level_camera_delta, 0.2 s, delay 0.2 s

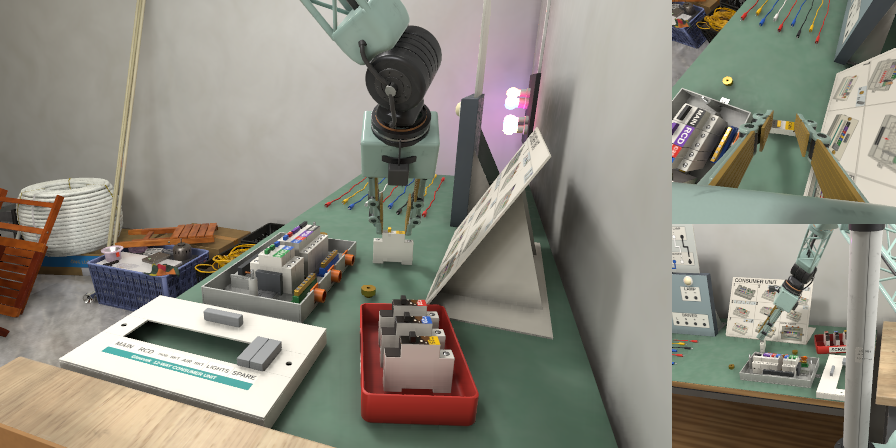R 116 259 805, 7 82 56, 99 0 -12, 44. Base. Camera 1202, 0 31 95, 100 0 0

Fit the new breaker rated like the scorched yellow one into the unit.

R496433498500500500490 B500500500
